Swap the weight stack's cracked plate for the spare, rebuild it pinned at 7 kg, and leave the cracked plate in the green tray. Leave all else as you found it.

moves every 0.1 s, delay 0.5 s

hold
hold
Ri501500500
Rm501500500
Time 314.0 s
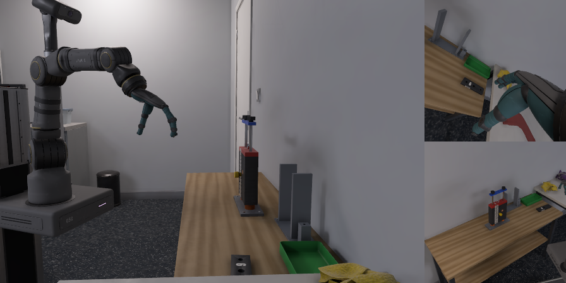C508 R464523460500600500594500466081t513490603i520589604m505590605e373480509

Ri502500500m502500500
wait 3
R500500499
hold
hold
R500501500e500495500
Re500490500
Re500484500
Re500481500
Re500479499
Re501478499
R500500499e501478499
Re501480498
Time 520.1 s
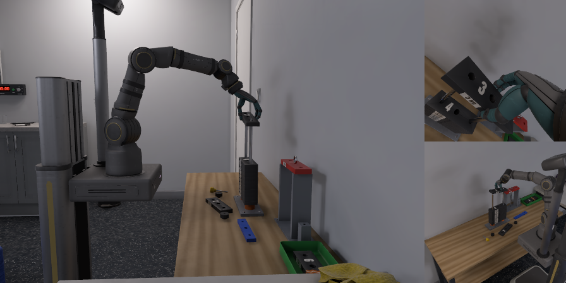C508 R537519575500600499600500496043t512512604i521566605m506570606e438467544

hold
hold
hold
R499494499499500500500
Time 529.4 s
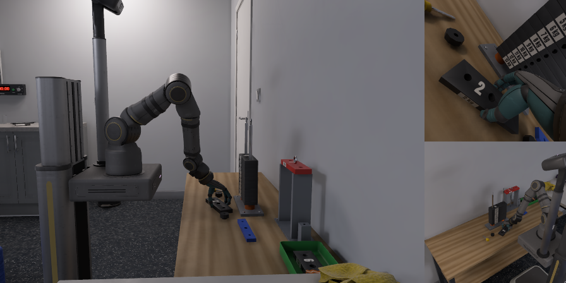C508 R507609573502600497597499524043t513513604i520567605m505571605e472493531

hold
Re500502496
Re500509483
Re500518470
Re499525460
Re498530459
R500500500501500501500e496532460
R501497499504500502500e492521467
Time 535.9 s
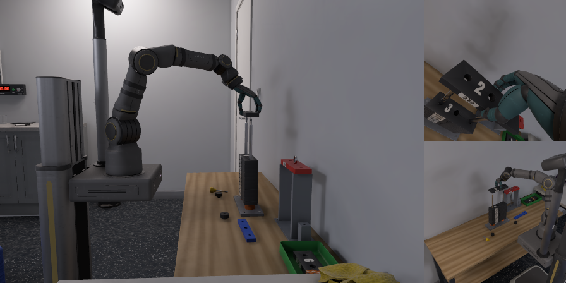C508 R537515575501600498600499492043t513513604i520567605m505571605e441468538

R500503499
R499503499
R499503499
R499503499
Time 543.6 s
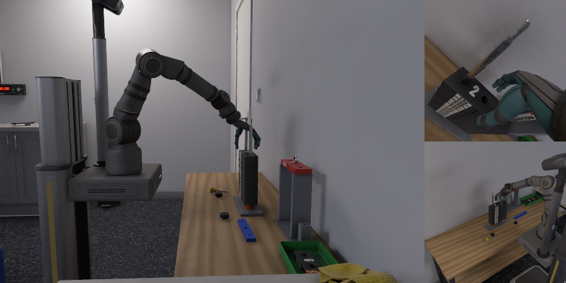C508 R533546576501600500600499503062t513502604i520577605m505577605e442468537

R489495457
R496494442
R501495435
R511496435
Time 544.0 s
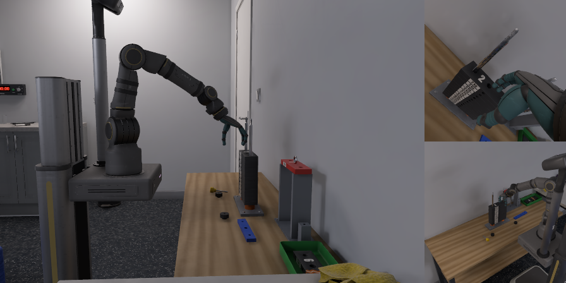C508 R520545573500600500600500505062t513502604i520577605m505577605e425464551

R523497439
R538499447
R550500456
R557501463
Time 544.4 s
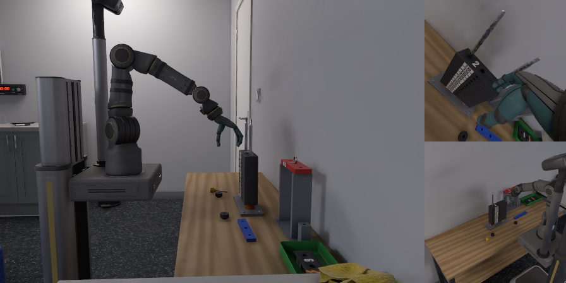C508 R517543555500600500600500505062t513502604i520577605m505577605e420464552

R560501466
R561501468
R561501469
R559501470
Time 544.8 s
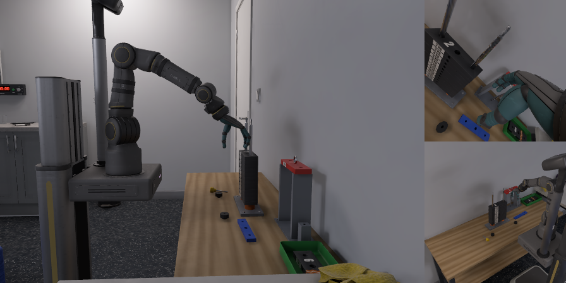C508 R525542538500600500600500505062t513502604i520577605m505577605e431465541

R558501470
R549501475
R538500481
R524499489
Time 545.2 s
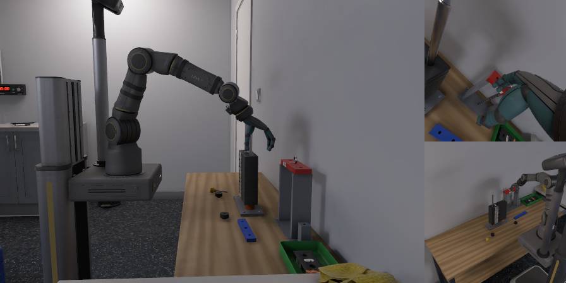C508 R549543524499600500600501505062t513502604i520577605m505577605e449473529

R512499495
hold
R501499500500500499500
hold
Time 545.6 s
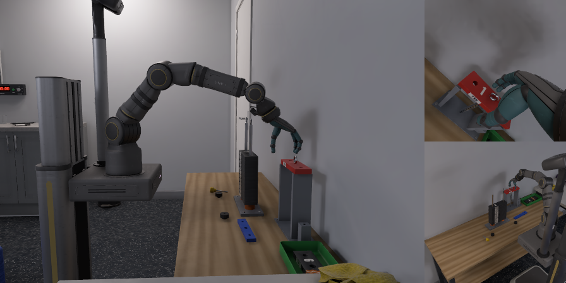C508 R566543515499600500600501505062t513502604i520577605m505577605e464486524

hold
R500506500
R499514499
R499522499
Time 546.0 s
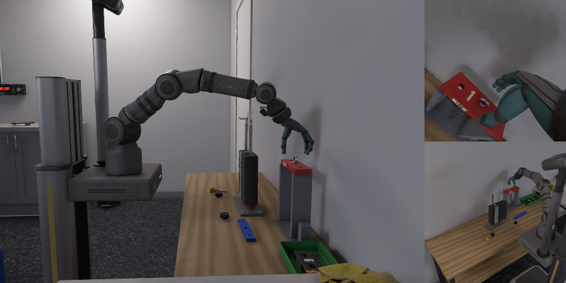C508 R569543513500600500600500505062t513502604i520577605m505577605e467489523

R499525499t500501500m500499500
R500524499t500507500i500494500m500493500
R500520500t500512500i500489500m500488500
R500513500t500512500i500489500m500488500
Rt500511500i500499500m500501500
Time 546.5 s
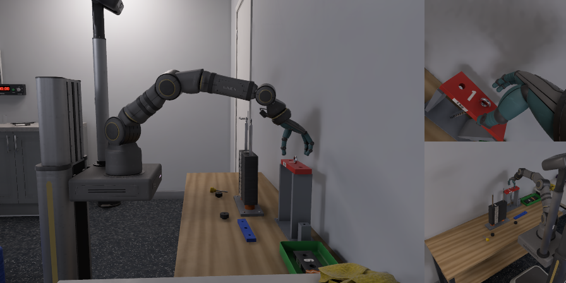C508 R569546513500600500600500505062t513502604i520577605m505577605e467490523

Rt501511499i499496499m500495498
Rt502528494i499486498m500486496
Rt504541486i498477496m499477493
Rt504542484i498476496m499477493
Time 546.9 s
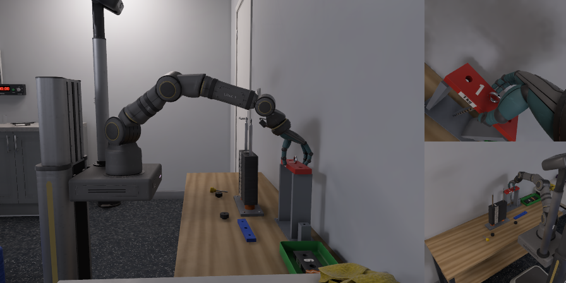C508 R569554513501600500600499505049t513509605i520570606m505570606e468491522

Rt505544483i498475495m499475492
hold
hold
Rt505544482
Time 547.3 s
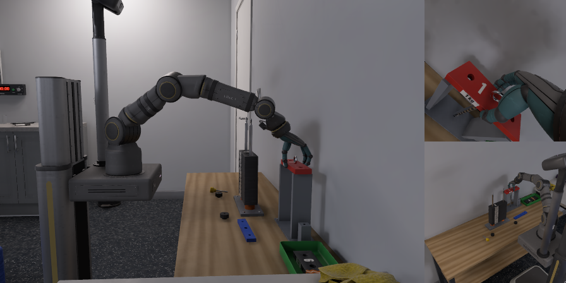C508 R569555513501600500600499505045t513512605i520570605m505570605e468491522

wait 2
R499496500
R498489500
R489486499
R477483499
R464480499
R455476501
R454470508
R458462516
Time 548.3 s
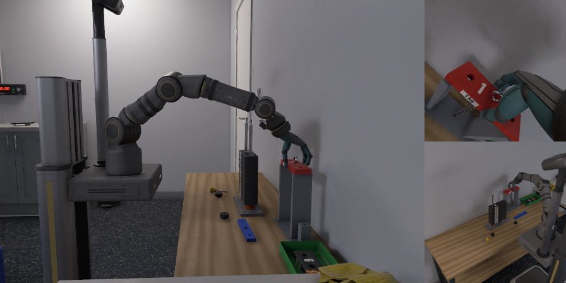C508 R569554513499600500600501505045t513511605i520569605m505569605e466490522

R465454524
R470449528
R472446531
R473445531
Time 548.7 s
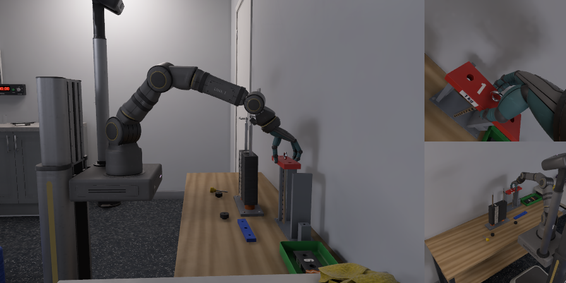C508 R555548513500600500600500505045t513511605i520569605m505569605e454478523

R474445532
R474445532
R474446534
R475447536
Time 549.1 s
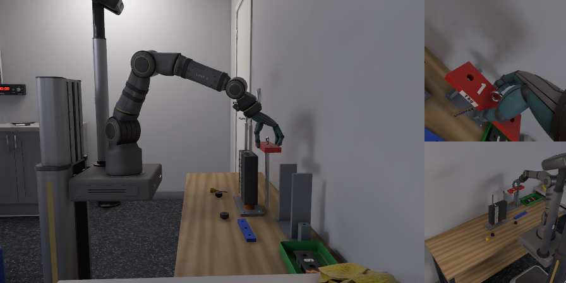C508 R543533522500600500600500505045t513511605i520569605m505569605e441469532

R479452542
R483459548
R488467554
R491474557
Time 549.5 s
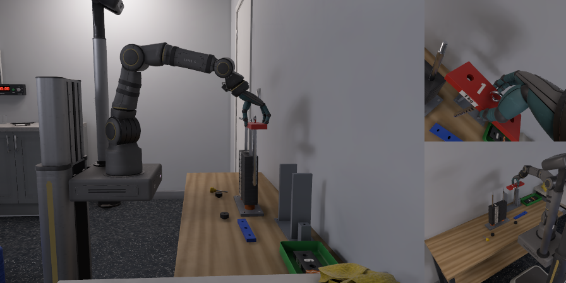C508 R535518532500600500600500505045t513511605i520569605m505569605e430465541

R496479558
R500482556
R510487547
R522492536
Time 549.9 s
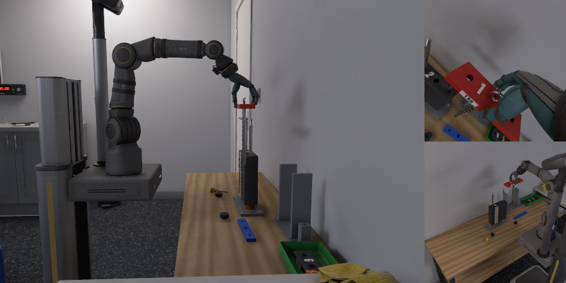C508 R528503547500600500600500505045t513511605i520569605m505569605e423464548

R528496523e542509482
R528498513
R520498506
hold
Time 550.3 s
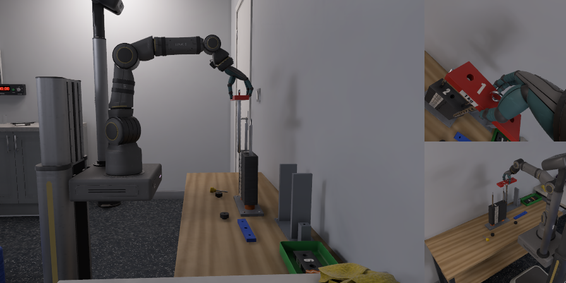C508 R527497567500600500600500505045t513511605i520569605m505569605e426464548

hold
hold
hold
R499497498
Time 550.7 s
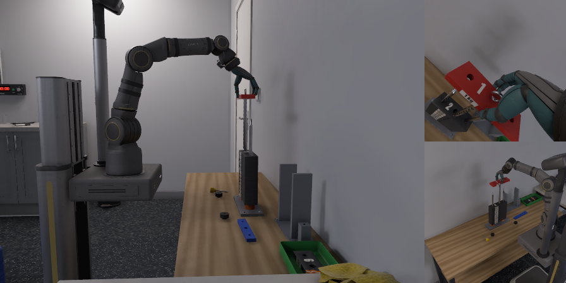C508 R537497576500600500600500504045t514511605i520569605m505569605e440467543

R499499497501499500500
R499501497
R499502498501499500500t503544482m499476493
R498503499
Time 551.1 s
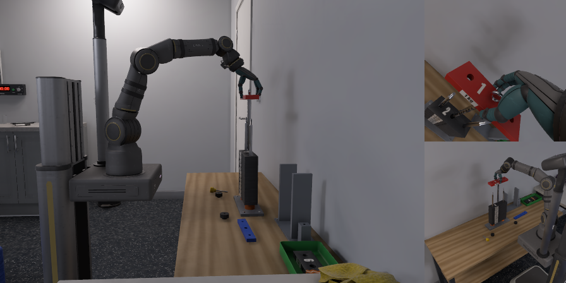C508 R538497576500600500600500505045t514511605i520569605m505569605e441467542

R499502499
R499502499
R499502498
R499503499
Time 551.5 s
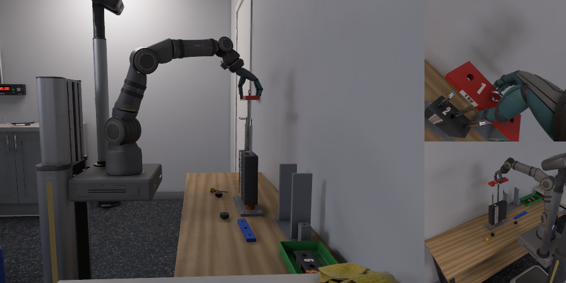C508 R538499576500600501600500505045t514511605i520569605m505569605e440467542

R500495499
hold
hold
hold
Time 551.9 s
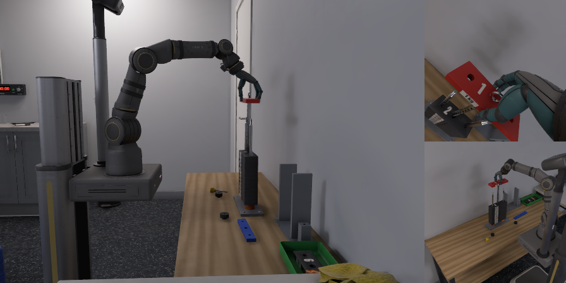C508 R537501576500600501600500506045t512511605i520569605m505569606e439467542

hold
hold
R499495499
R499491499
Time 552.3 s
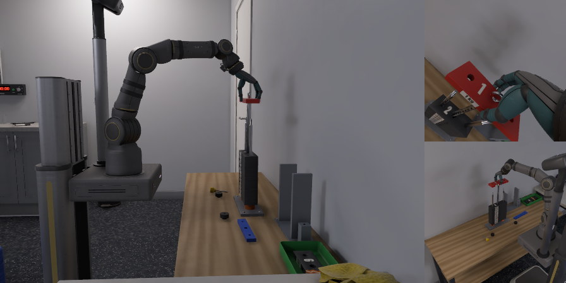C508 R538501576500600501600500506045t512511605i520569605m505569606e440467542

R499488499
R499488499
hold
hold
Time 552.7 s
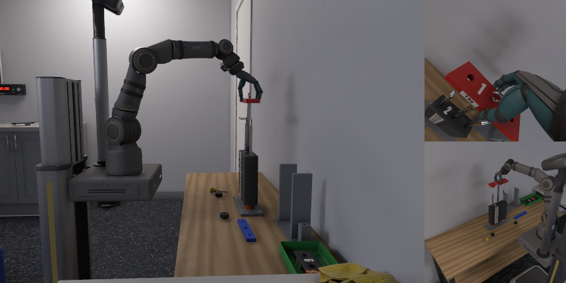C508 R538500576500600501600500506045t512511605i520569605m505569606e440467542

R499496499
hold
hold
hold
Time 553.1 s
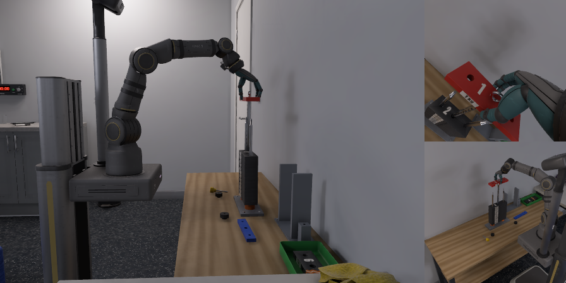C508 R538498576500600501600500506045t512511605i520569605m505569606e440467542

hold
R498495499
hold
hold
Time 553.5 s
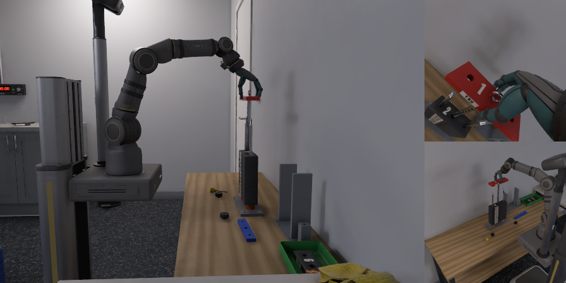C508 R538498576500600501600500506045t512511605i520569605m505569606e440467542

hold
hold
R499496499
R500497499500501501500
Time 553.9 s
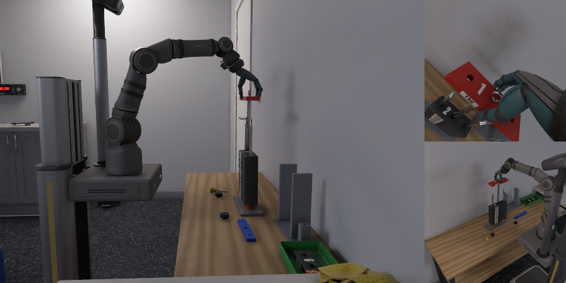C508 R537498576500600501600500506045t512511605i520569605m505569606e440467542

R500498499
R500500499
R499502499
R499502499
R499502499
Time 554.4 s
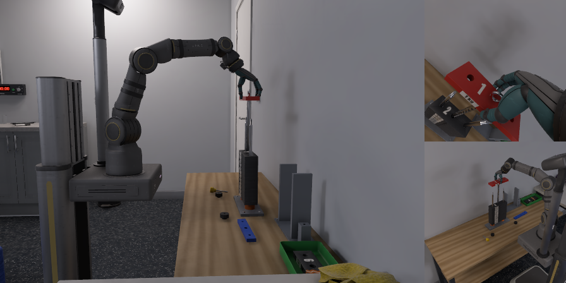C508 R537498576500600501600500506045t512511605i520569605m505569606e440467542

R499502499
R499503499
R499503499
R499502499
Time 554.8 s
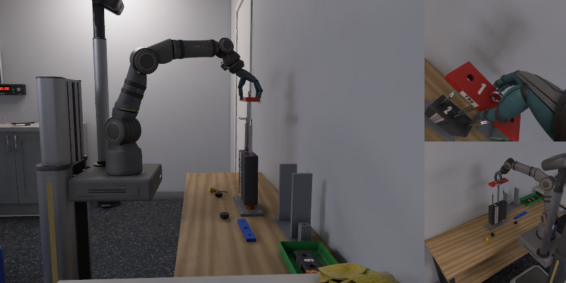C508 R537500576499600501600501505045t512511605i520569605m505569606e440467542

R499502499
R499502499
R499502499
R500503499t506544482m499476492
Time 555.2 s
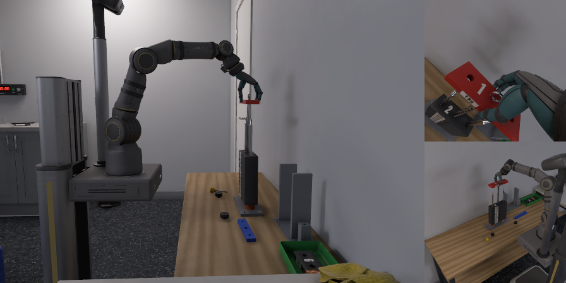C508 R537502576499600501600501505045t512511605i520569605m505569606e440467542

R499503499
R499503499
R499502499
R499502499
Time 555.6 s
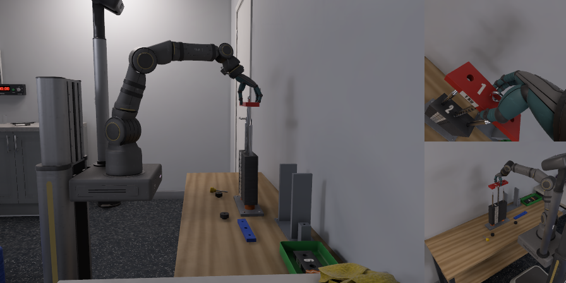C508 R537505576499600501600501505045t512511605i520569605m505569606e439467542

R499502499
R499502499
R499502499
R500502499
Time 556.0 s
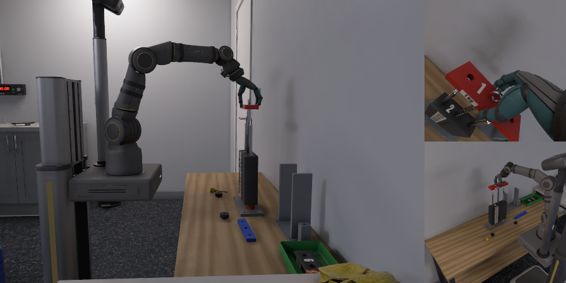C508 R537508576499600501600501505045t514511605i520569605m505569606e439467542

R500503499
R499503499t503544482m500476492
R499503499
R499502499
